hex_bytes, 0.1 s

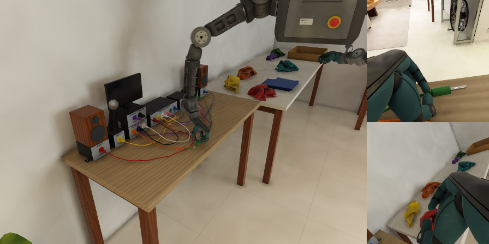R 804 358 1481, -81 44 39, 36 -15 92, 9, tips 18 30 106, 18 64 108, 7 43 75, -10 40 66. L 78 698 1096, -20 88 -43, -91 0 42, 0, tips 17 -36 106, 19 -53 108, 7 -44 67, -10 -42 60. Base. Camera 726, 0 46 89, 100 1 0

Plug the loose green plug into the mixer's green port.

800800800800800800E7E80080080080080080080080080080080080083880677D800800800FFF800800800800800800800800800800800800800800800
